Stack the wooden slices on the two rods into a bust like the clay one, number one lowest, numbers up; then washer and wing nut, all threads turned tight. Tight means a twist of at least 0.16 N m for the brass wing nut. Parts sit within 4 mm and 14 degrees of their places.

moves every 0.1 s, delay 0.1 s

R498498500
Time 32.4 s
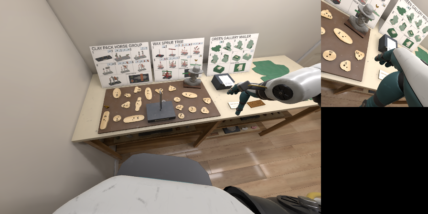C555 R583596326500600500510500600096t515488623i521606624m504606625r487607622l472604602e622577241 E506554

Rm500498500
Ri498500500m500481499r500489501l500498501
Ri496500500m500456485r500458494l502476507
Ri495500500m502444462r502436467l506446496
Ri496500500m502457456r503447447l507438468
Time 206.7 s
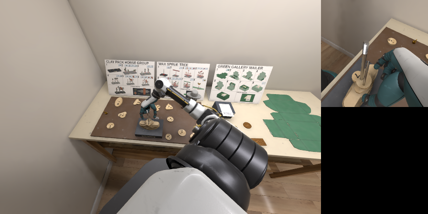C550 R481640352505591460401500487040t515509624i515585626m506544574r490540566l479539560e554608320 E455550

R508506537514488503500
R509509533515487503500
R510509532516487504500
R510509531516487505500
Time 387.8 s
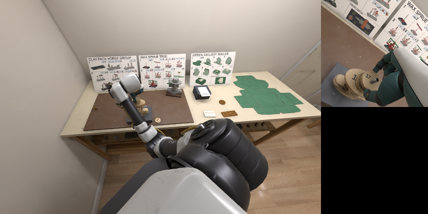C550 R461620369496600499489501599025t515519625i515574625m506545563r489543556l478542551e498623294 E455550

hold
R500502499
R500506499t500509498i501491498
R500506499t500503500i500497500
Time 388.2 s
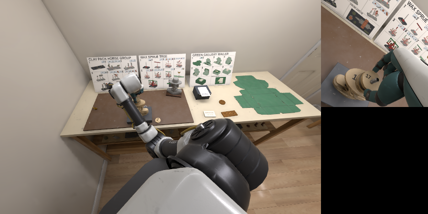C550 R461620369496600499489500599025t515519625i515574625m506545563r489543556l478542551e498623293 E455550

Rt500499500i500501500
Rt500497500i500503500
Rt500495500i500505500
hold
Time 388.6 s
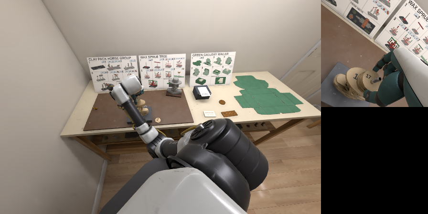C550 R461622369496600499489500599028t514517625i515576625m506545563r489543556l478542551e499624293 E455550

Rm500499503r500499502l500499501
Rt500499500m500499506r500499504l500500503
Rl500499503
Rt501501500m500500506r500499506l501498506
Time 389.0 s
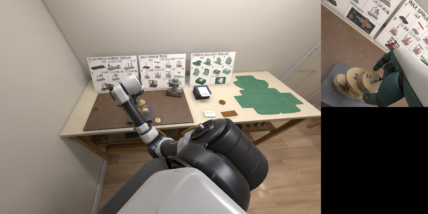C550 R461622369496600499489500599033t514514625i515579626m506544568r490542559l478541553e499624293 E455550

R499498498m500500505
Rm500500505r500499505l500500503
Rl500500502
hold
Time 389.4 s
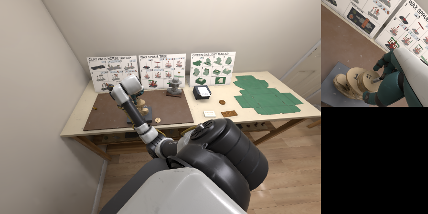C550 R460622369496600499489500599032t515514625i515579625m506544574r490540565l478540558e498624293 E455550

R502493499r500500501
R506484499
R516480500500501500500l501500501
R529483499500503499500
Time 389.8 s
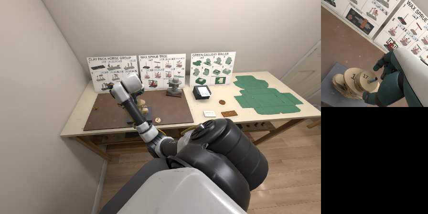C550 R462619369496600499489500599032t515514625i515579626m506544574r490540566l478539559e499623294 E455550

R540497497500506498500
R544513495500508498500
R540529492500508497500
R532540490500507497500
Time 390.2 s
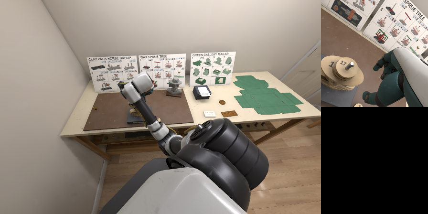C550 R479622368499600499499501600032t515514625i515579626m506544574r490540566l479539560e516627296 E455550

R523546488
R517549487501500499500
R518548485500497500500
R524545484500495500500
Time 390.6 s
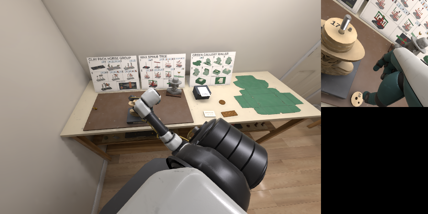C550 R488642363501600499500501600032t515514625i515579626m506544574r490540566l479539560e533632285 E455550

R526537486500495500500
R521530489500496501500
R511519494500497501500
R503508497
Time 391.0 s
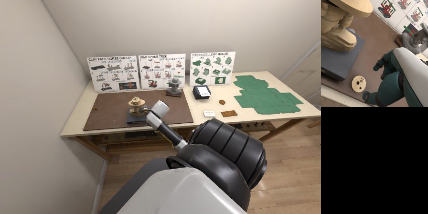C550 R496654359500600499495501600032t515514625i515579626m506544574r490540566l479539560e547631279 E455550

R499501499
hold
hold
hold
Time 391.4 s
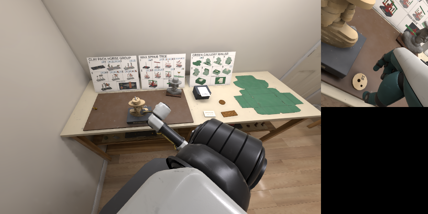C550 R497656359500600499494501600032t515514625i515579626m506544574r490540566l479539560e550630278 E455550

hold
R499499500
R499499501
hold
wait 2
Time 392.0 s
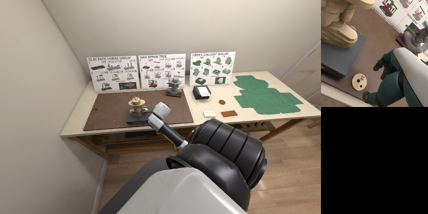C550 R497656359500600499494501600032t515514625i515579626m506544574r490540566l479539560e551630278 E455550

R494509499
R489519498501500499500
R490523498
R494519499
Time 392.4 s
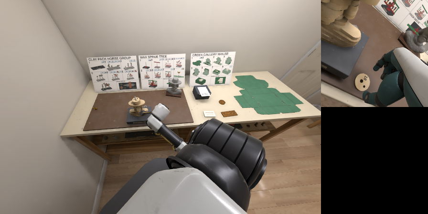C550 R494661359500600500494500600032t515514625i515579626m506544574r490540566l479539560e545632274 E455550

R498515500
R500512500
R500507500
hold
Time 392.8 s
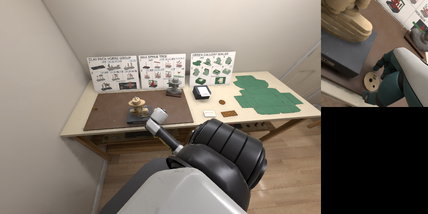C550 R494667359501600500494500600032t515514625i515579625m506544574r490540566l479539560e545632273 E455550

hold
Rt500505500i500495500
hold
Rt500505500
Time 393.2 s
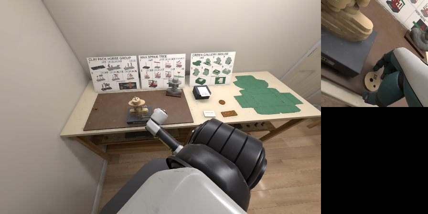C550 R494667359500600501494499600031t515515625i514579625m506544574r490540566l479539560e545632273 E455550

Rt500500499i501494500
Ri501494500
Rt500499500
Ri500494500
R499501498499500500500i500493499
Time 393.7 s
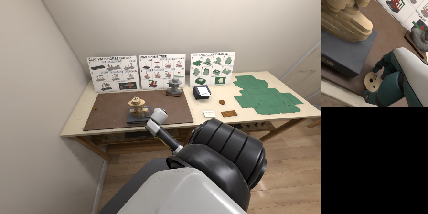C550 R494667359500600501494499600028t515516624i515574626m506544574r490540566l479539560e545632273 E455550

hold
Ri500493500
Rt500501500i500499500
Rt501506499i501495499m500500499r500500499l500500499
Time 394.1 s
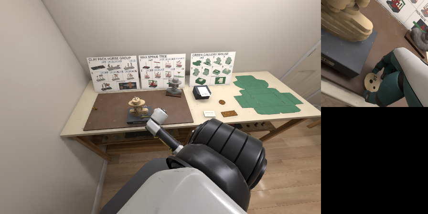C550 R493667359500600500494500600026t515516625i514570626m507544574r490540566l479539560e545632273 E455550

R500501498t501512498i502492498m500500497r500500497l500500497
Rt501513498i502489497
R500499499m500500497r500500497
R499492499i501487497m500500497r500500497l501501498
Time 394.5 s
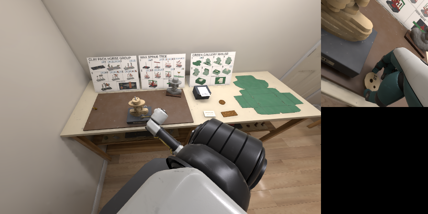C550 R494667359500600500494500600023t515519624i515570625m507544571r490540563l479540557e545632273 E455550

R499482501500499500500m500500497l501501498
R498471508500493500500t500507499i501491499m500500497r500500497l501501498
R497465516500487500500t500505500i501495500m500500497r500501497l500500498
R496463523500483500500i501494499m500500497l500500498
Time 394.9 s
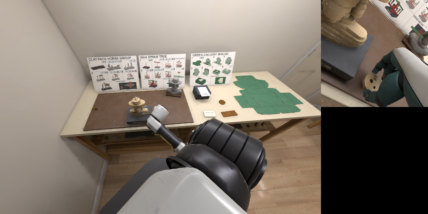C550 R494659361500600500488500599023t515518624i515570625m507544568r490540560l479541555e547631276 E455550

R496465526499481500500
R496467526499480500500m499500500r500501500
R495467525500479500500t500507499m500500501
R494469524500480500500t500508499i501493499r500501500
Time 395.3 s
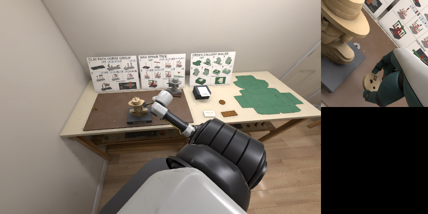C550 R492645372500600500459500591024t515517625i515570625m506544566r490542559l479541553e560620299 E455550

R493469523500480500500t500509498i501492498m500501499r500501499
R492469522500480500500t500510498i501491498m500501498r500501498l500501499
R491468521500479501500t501511498i501489498m500500497
R490468519500480501500t501510499i501491498m500500498r500501498l500501498
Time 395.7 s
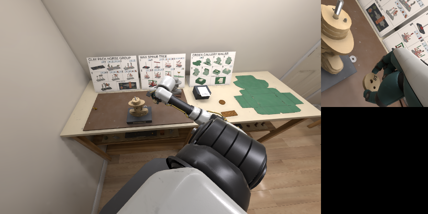C550 R489633381501600500436500576024t515518624i515570625m506545565r490543557l478541552e565606315 E455550

R488466516500480501500t501511499i501490498
R484465510500480500500t501512498i502488497m500501499
R480463505500479500500t501510499i502490498
R473463498500480500500t501509498i501492498
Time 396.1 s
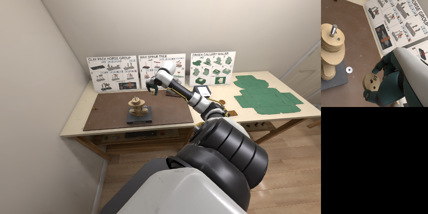C550 R484619386500600500417500555024t515518624i515569625m506545563r490543556l478542551e559601324 E455550

R469464493500480500500t500505499i500495499m500500501l500500501
R466469488500480500500m500499502r500499501
R466475487500480500500m500499503r500499502l501499502
R467482486500480500500l501499502
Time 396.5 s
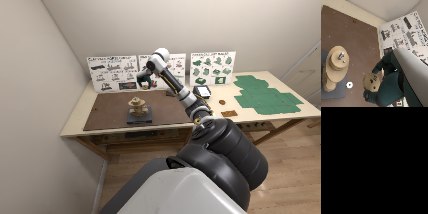C550 R471607383500600500405500530024t515518624i515570625m506544565r490542557l478541552e540603329 E455550

R469488486500480500500
R472496485500480500500
R475502482500480500500
R481508480500484500500
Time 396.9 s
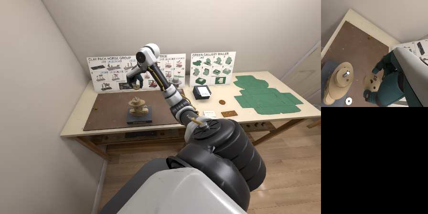C550 R460605377500600500400500502024t515518624i515570625m506544566r490542558l479541553e523604329 E455550

R488510480500488500500
R495507487
R498502494m500500501r500499501
hold
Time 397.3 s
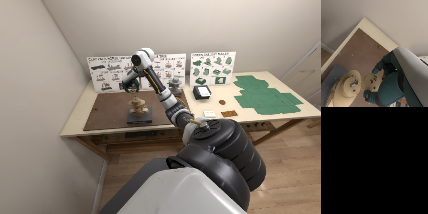C550 R457609372500600500400500491024t515518624i515570625m506544566r490542559l479541553e520606327 E455550

hold
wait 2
R500498498
R501498497
R501498497
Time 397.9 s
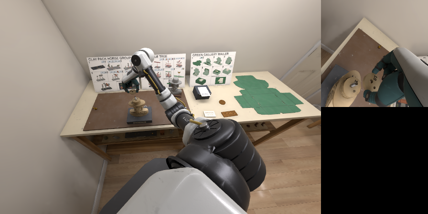C550 R456609372500600500400500492024t515518624i515570625m506544567r490541559l479541553e520606327 E455550

hold
hold
R503499493500499500500
R507500487
R509503485
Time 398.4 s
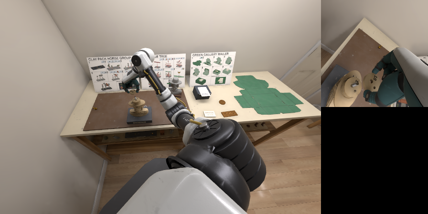C550 R457609371500600500400500491024t515518624i515570625m506544567r490541559l479541553e521607327 E455550

R507505488
R504505493
R501504497
R499503499
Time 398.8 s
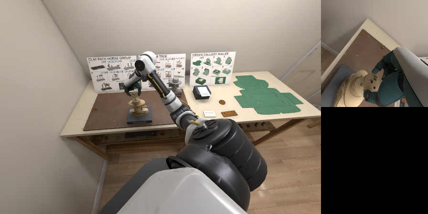C550 R460611367500600500400500491024t515518624i515570625m506544567r490541559l479541553e527609325 E455550

R499502499
R500502498
R500502498
hold
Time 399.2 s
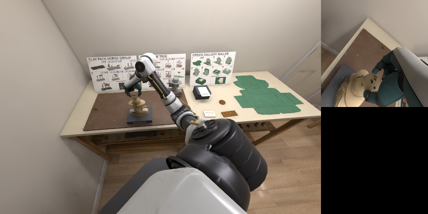C550 R460612367500600500400500491024t515518624i515570625m506544567r490541559l479541553e527609324 E455550

hold
hold
R500503498501500500500
R500507498502501500500
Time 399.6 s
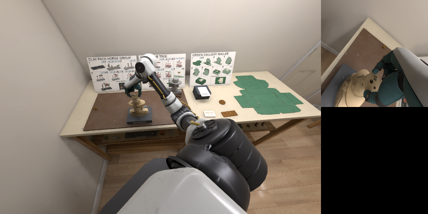C550 R460614367500600501400500491024t515518624i515570625m506544567r490541559l479541553e527610324 E455550

R500510498502501500500
R500509499502501500500
R500507499500500500500
R499505499499500500500
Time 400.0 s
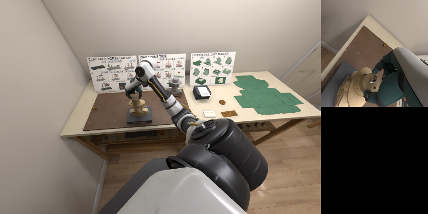C550 R460617367500600503400500492024t515518624i515570625m506544567r490541559l479541553e528612322 E455550

R499504499497500500500
R500504499497500500500
hold
hold
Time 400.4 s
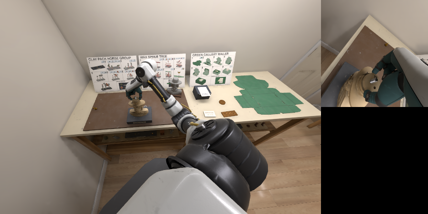C550 R460620367500600499400500492024t515518624i515570625m506544567r490541559l479541553e528612322 E455550

hold
R499499498
Rt501504500i501496500
Rt500501500i500499500
R500499499t500499500i500501500
Rt500497500i500503500
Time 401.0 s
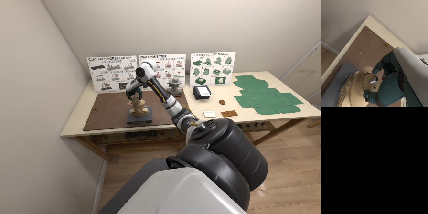C550 R460620367500600499400500492025t515517624i515570626m506544567r490541559l479541553e528612322 E455550

Rt500496500i500504500
hold
Rt500501500i500505500m500499503r500500502l500500502
Rm500499505r500498503l500499504
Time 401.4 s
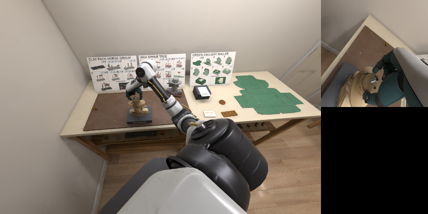C550 R460620367500600499400500492030t515513624i515574626m506544567r490541559l479541553e528612322 E455550

Rm500500506r500498503
Rm500500504r500499503l500499504
Rm500500503
Rr500500502
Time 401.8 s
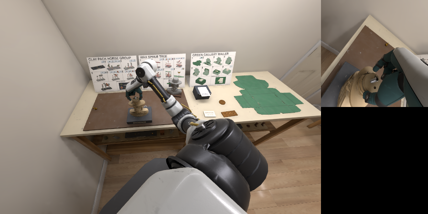C550 R460620367500600499400500492030t515516624i515577626m506543574r490540564l478539559e528612322 E455550

Rr500500502
hold
R499493499t500489500i500512500
R499483501t500477500i500523500r500501501
R499475503t500475499i500523499
R500473504t500481498i500517497
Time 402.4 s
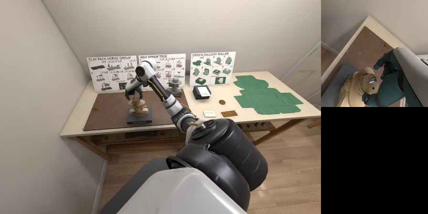C550 R459616368500600499400500492053t515501625i515595626m506543574r490540566l478539559e527610324 E455550

R500480503
R500489501
hold
hold
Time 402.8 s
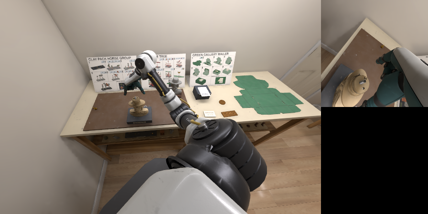C550 R460610370500600499400500492070t515488623i515601625m506543574r490540566l478539559e526608326 E455550

hold
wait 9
R499498508t500512501i500489500
R499499519500499500500
R501507531t500514501
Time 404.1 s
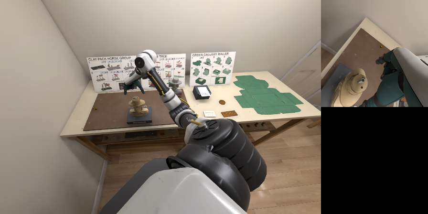C550 R459610372500600499400500492061t515493624i515596626m506543574r490540566l478539559e525607327 E455550

R505518537501499500500t500510496i500491489
R508530535502500500500t500512490i501488483
R510538529t501513483i501489484
R511544521502500500500t501509486i501491491
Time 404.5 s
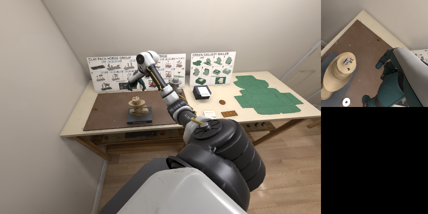C550 R462621387500600499400500491034t515512615i516578610m506543574r490540566l478539559e523603329 E455550

R510546515502500500500t501509491i501497497
R509549511t500503497i500497500
R509550508t500503499i500499500
R509550506i500498499
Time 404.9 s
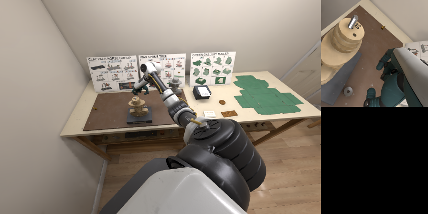C550 R465639392500600500400500491025t516519607i516575608m506543574r490540566l478539559e523605328 E455550

R508547504500500500500t500504499i500496498m500500498r500500498l501500499
R505539501t500500499i500499500m500501500r499500500l501500500
R503528500t500502500i500497500m500500499r500500499l500500499
R501513499t501499500i500502501m500500501r500500501l500500501
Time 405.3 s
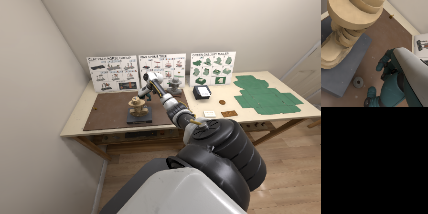C550 R468658394500600500400500491022t516520606i517572607m506544573r490540566l479539559e522607326 E455550

hold
Rt500499500
hold
hold
R501509494
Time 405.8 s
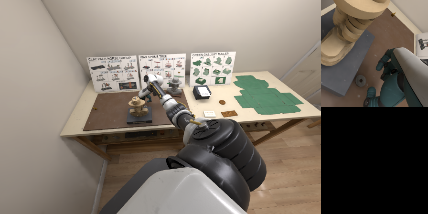C550 R468659394500600500400500491023t516520606i517573607m506543574r490540566l479539560e521607326 E455550

R501518491
R501523491
R500518496
R500517497
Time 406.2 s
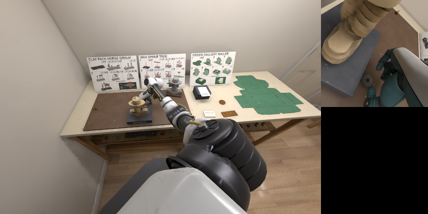C550 R468666392500600500400500491023t516520606i517573607m506543574r490540566l479539560e521609324 E455550

R500513498
R500508499
hold
hold
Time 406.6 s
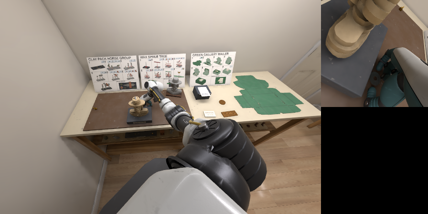C550 R468671392500600500400500491023t516520606i517573607m506543574r490540566l479539560e519609324 E455550

R501499498500501500500i499501501
hold
R500499499500500500500
R500499499
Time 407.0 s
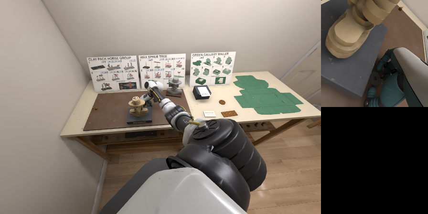C550 R468671392500600500400500491023t516520606i517573607m506543574r490540566l479539560e520609324 E455550

hold
Rt501505500i500496501
hold
Ri501496501
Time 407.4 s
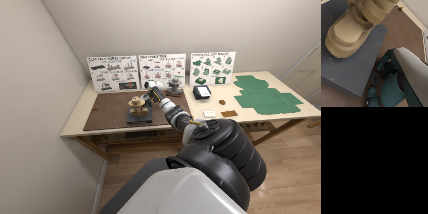C550 R468671392499600500400499491019t517523606i517571607m506543574r490540566l479539560e520609324 E455550

Rt500503500i500495500
Ri500495500
Rt499497500i500495500
Rt500496500i501496500
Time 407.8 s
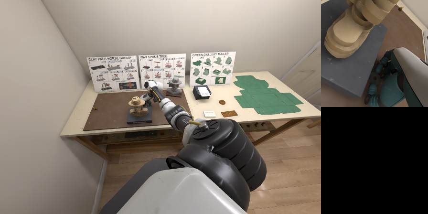C550 R468671392500600500400500491014t517526606i517567607m506543574r490540566l479539560e520609324 E455550

Rt500500499i500499500
Rt501505499i501498499m500500497r500500497l500500498
Ri500498499
R501496498m500500497l501500497
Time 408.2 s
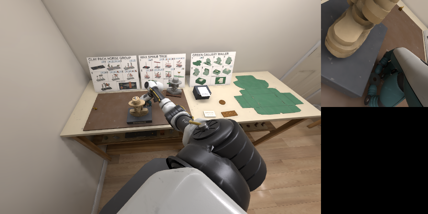C550 R468672392500600500400500491013t517526606i518565607m506543573r490540565l479539559e520609324 E455550

R500492498t500503500i500497500m500500497r500500497
R500487499t500503499m500500497l501501498
R499483499t500503499i501496499m500500497r500500497l500500498
R500475499500502500500t500503499i501495498m500500497r500500497l500500498
